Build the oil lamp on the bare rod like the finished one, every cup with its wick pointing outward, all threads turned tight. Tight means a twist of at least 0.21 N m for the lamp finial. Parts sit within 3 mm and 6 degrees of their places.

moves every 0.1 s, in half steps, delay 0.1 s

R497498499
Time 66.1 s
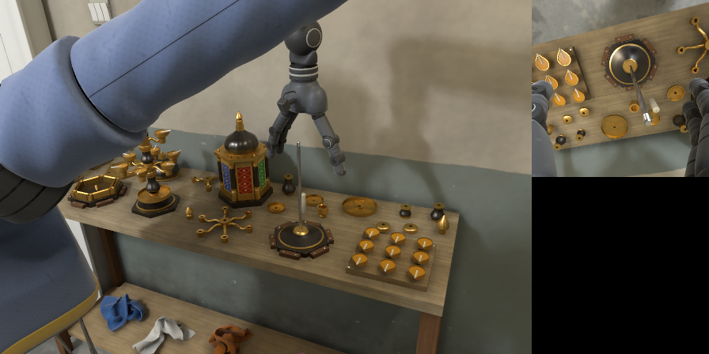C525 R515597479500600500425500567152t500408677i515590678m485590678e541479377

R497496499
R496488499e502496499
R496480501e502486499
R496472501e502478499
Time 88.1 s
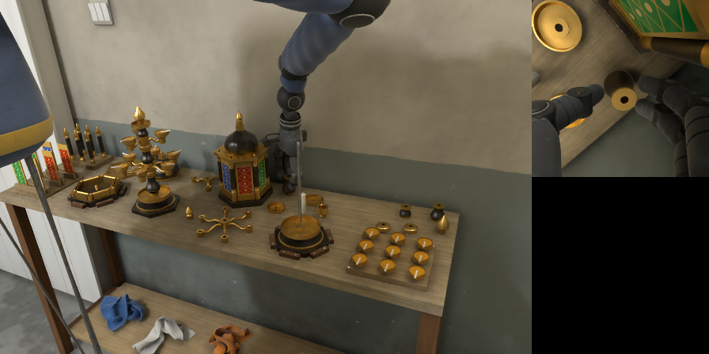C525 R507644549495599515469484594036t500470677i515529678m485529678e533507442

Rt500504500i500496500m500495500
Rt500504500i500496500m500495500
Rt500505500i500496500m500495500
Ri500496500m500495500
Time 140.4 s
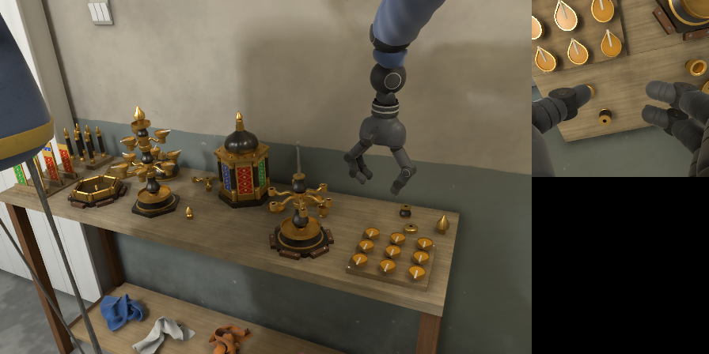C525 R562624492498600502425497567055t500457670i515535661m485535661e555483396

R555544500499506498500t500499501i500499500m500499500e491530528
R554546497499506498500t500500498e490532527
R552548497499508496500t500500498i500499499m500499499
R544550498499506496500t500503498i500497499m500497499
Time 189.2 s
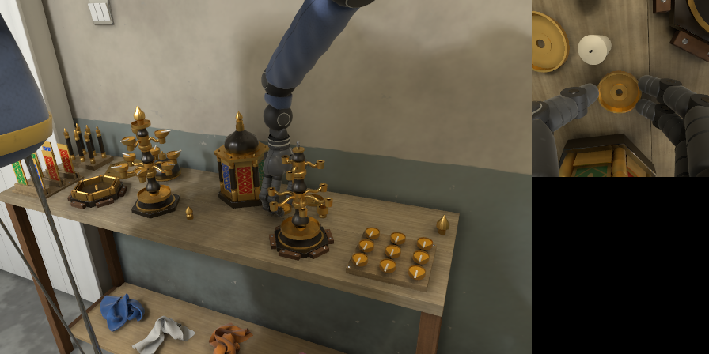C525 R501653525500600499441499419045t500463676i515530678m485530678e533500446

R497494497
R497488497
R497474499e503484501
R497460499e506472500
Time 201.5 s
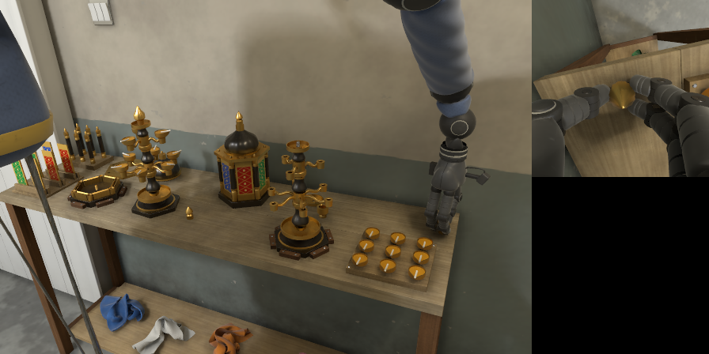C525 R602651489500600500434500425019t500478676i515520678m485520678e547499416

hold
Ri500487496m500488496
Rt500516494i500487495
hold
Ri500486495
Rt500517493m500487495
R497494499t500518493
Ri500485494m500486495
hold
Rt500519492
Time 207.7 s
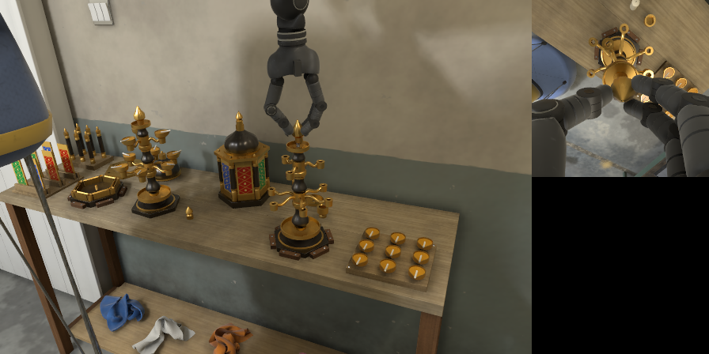C525 R511580484503600501599497514015t500481676i515522678m485515677e553445398

R498516501e501508502
R498520501
Ri500480493m500488495
R497518499
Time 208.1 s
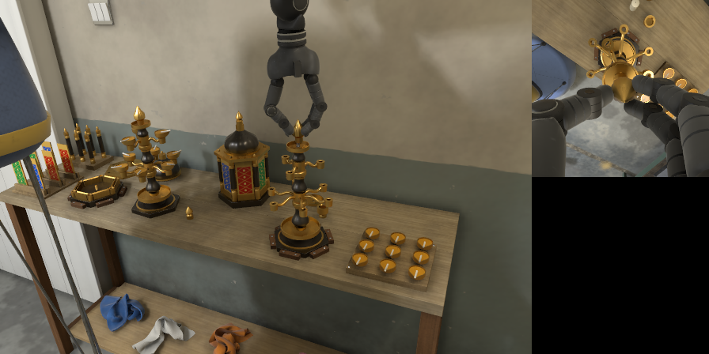C525 R511580485503600501599497514015t500482675i515522678m485516677e553444399

hold
hold
R496504499
R496492495
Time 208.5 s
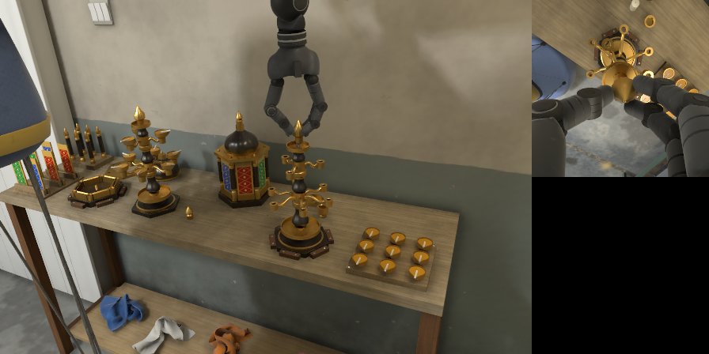C525 R511580485503600501599497514015t500482675i515523678m485516676e553445399

R500486481
R502484463
R504486448
R507492439
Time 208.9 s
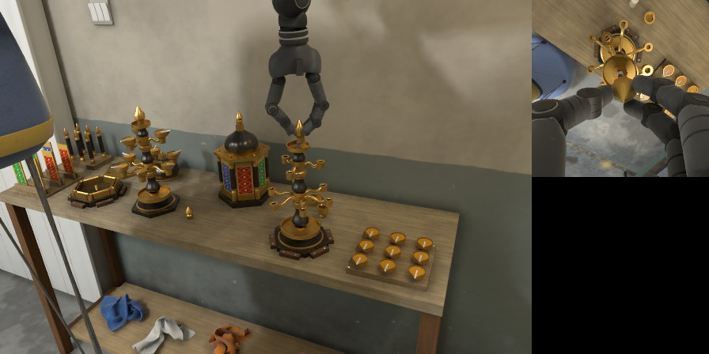C525 R512579481503600501599497514015t500481675i515522678m485515676e553444395

R507494439
R506496449499500498500e506500449
R501496472
hold
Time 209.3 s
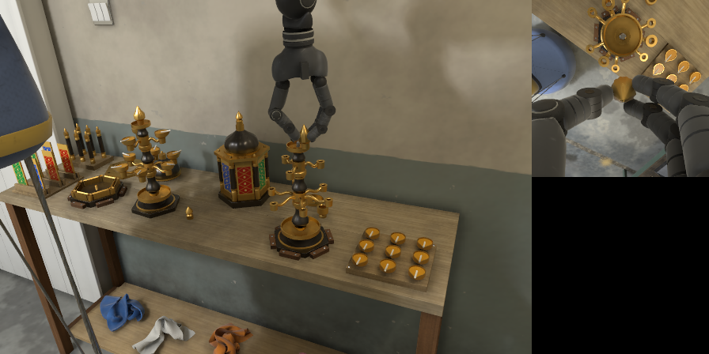C525 R514578469503600501599497514015t500481675i515522678m485515676e555444382

R496498501
hold
hold
hold
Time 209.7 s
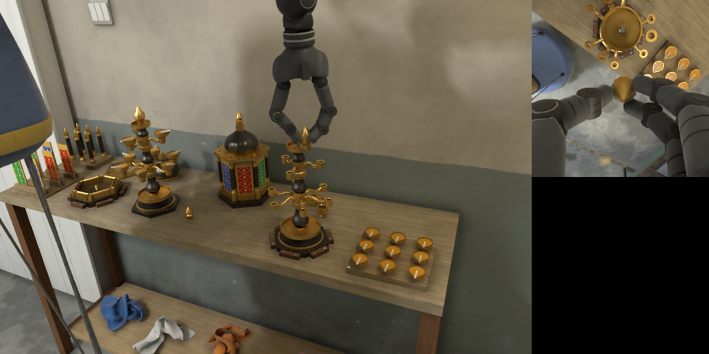C525 R514578468504600501599496514015t500481675i515522678m485515676e555443382

R497496497
hold
hold
hold
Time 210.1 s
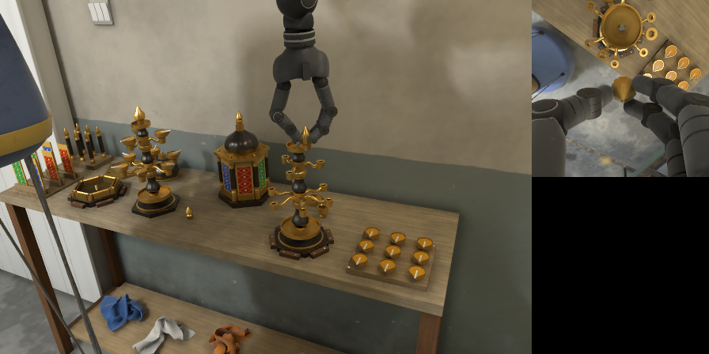C525 R514578467504600501599496514015t500481675i515522678m485515676e555443381

R494498508503500501500
R494498519506500504500
R492498532511500507500
R489498544514500510500
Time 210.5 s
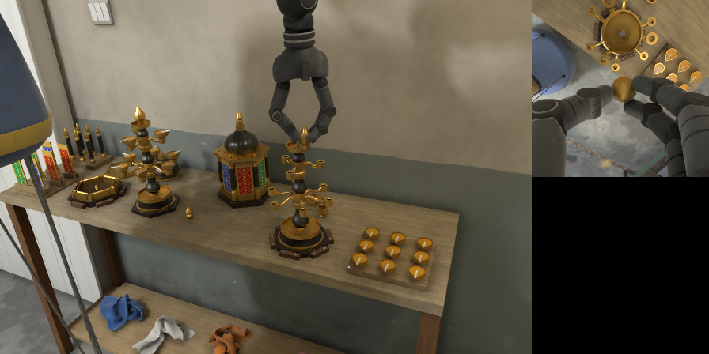C525 R514578469502600502599498514015t500481675i515522678m485515676e555444381

R490498552516500511500
R490498552516500511500t500521491i500480493m500489496
R490498539514500510500
R492498528509500508500
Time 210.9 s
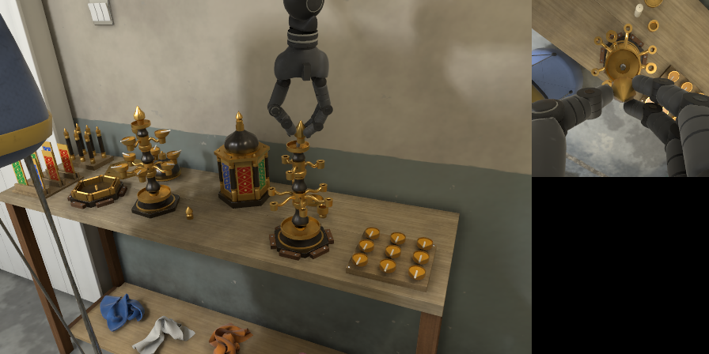C525 R512578480494599513599504515015t500481675i515522678m485515676e556448379

R494504515
R493508504503500501500
R496510499e501506496
R497508499
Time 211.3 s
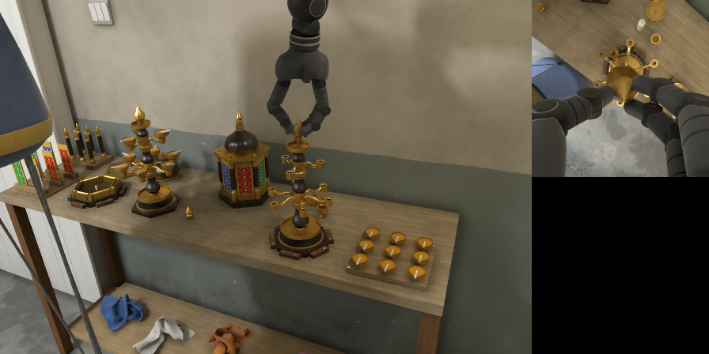C525 R511580484491598516599507515015t500482675i515523679m485515676e556451378

R497512499
R497516499
hold
hold
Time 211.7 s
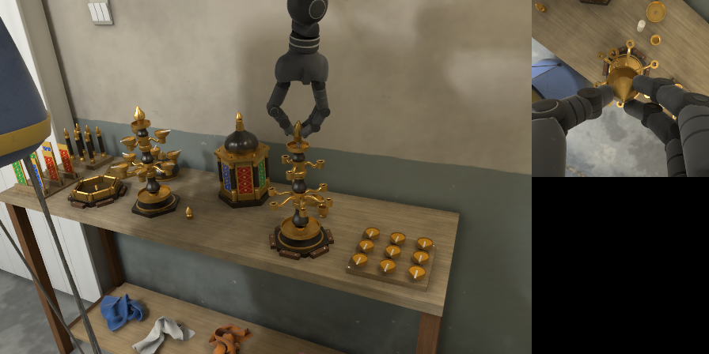C525 R511580484491598517599506515015t500481675i515523678m485515676e556450378

R497500499
R499488496
R499484484
R501480466
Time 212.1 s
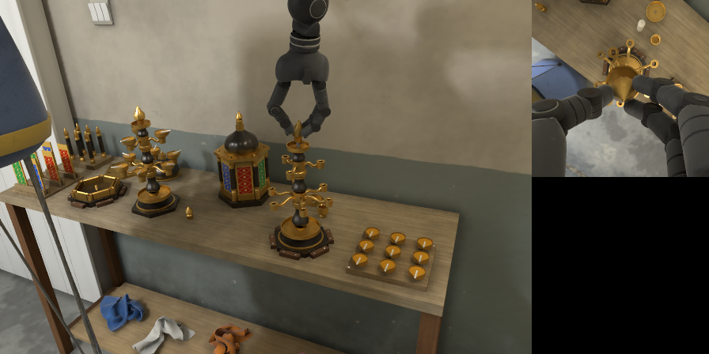C525 R512580484491598517599507515015t500482675i515523679m485515676e556450377

R504486448
R507490441
R507494441
R506496449e497502446
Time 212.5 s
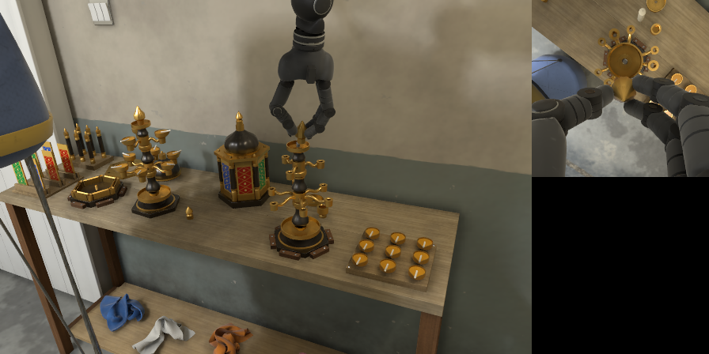C525 R513577474491598517599507515015t500482675i515523679m485515676e556450366

R503498472
hold
hold
R496496501
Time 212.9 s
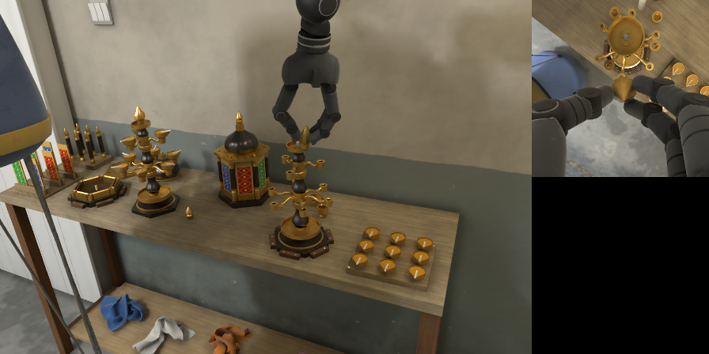C525 R514577467491598517599507515015t500482675i515523679m485515676e556450359

hold
R496496506
R494498519499500498500
R489500537
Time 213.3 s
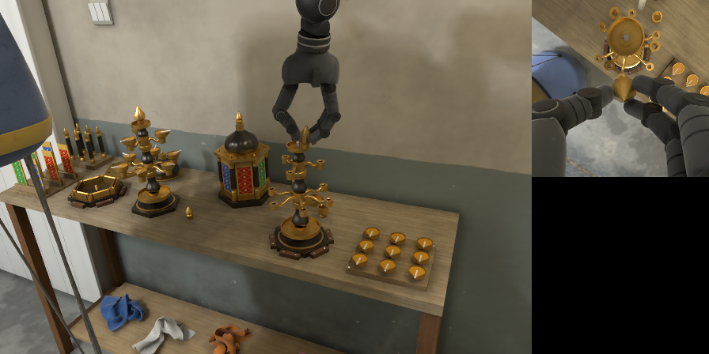C525 R514577468491598517599507515015t500482675i515523679m485515676e556450360

R487500549
R486500553
R488498553
R487498542500500500500
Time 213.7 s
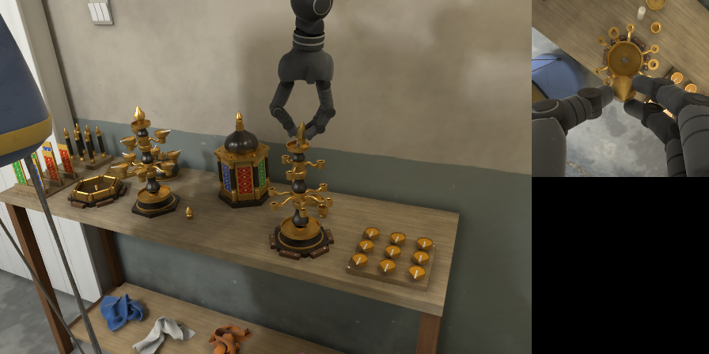C525 R513578477491598516599506515015t500482675i515523679m485515676e556450371

R491498528t500519491i500479492m500488495
R494504513
R495508504
R497510499
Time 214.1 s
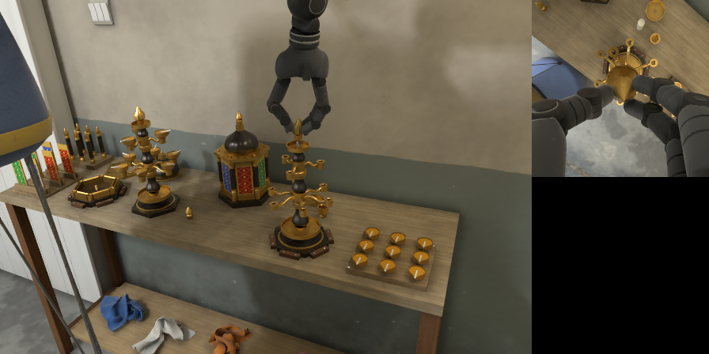C525 R511579484491598516599506515015t500481675i515523679m485515676e556450378

R497508499e500504500
R497510499
R497512499
R497514499
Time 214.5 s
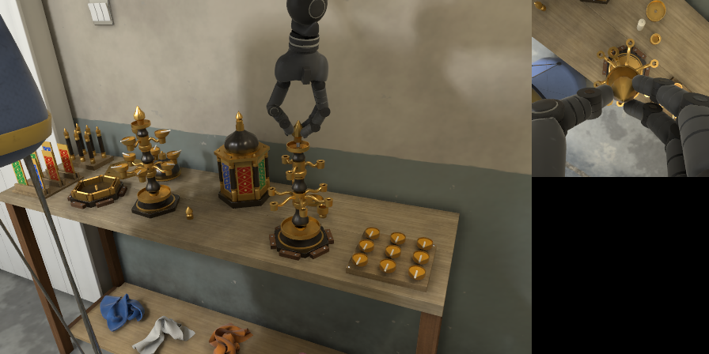C525 R511580484491598516599506515015t500481675i515522678m485515676e556450379

hold
hold
R497498499
R499486496
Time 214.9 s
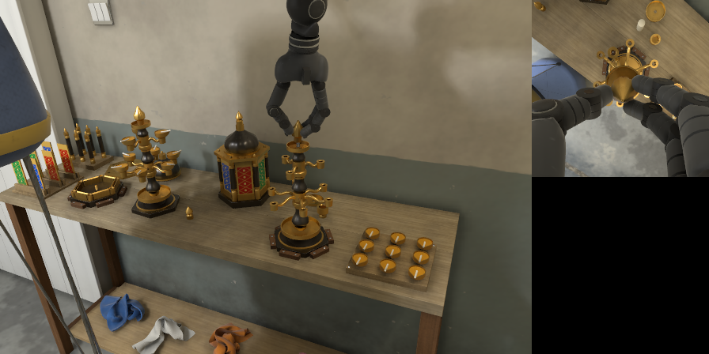C525 R511580484491598517599506515015t500481675i515522678m485514676e556450379

R501482483
R501478466
R504486448
R507490441
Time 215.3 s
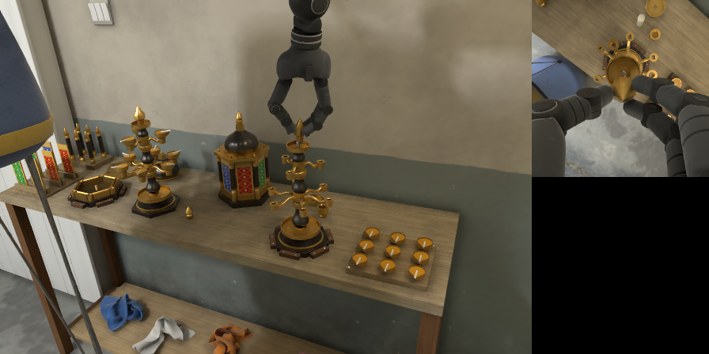C525 R512578479491598516599506515015t500481675i515522678m485515676e556449374

R507494441e500504430
R506496449e499502439
R502498470500500500500
hold
